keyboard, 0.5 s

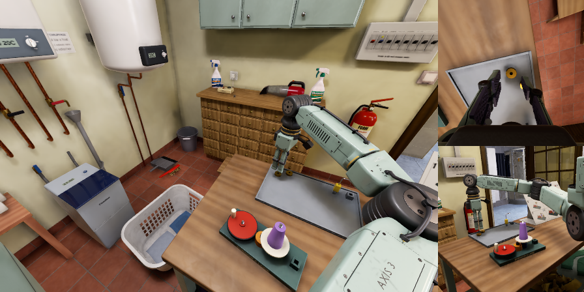R 252 441 515, 0 100 -1, 69 1 72, 41. Base. Camera 1354, 0 57 82, 100 0 0

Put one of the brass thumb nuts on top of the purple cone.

> f1 w1
